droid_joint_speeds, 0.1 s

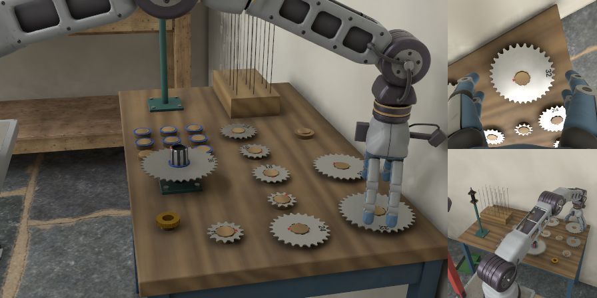R joints 14 67 46 0 67 101, 1053 -185 43, 0 0 -100, -42 -91 0, 126, tips 18 -79 144, 18 79 144, -18 79 144, -18 -79 144. Torso joints 320. Base. Camera 599 -937 519, 20 88 -42, 98 -22 1

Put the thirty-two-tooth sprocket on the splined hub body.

[0.00, 0.03, -0.01, 0.00, -0.02, 0.00, 0.00, 0.000, 0.000, 0.000, 0.000, 0.000, 0.000, 0.000, 0.000, 0.000, 0.000, 0.000, 0.000, 0.000, 0.000, 0.000, 0.00]
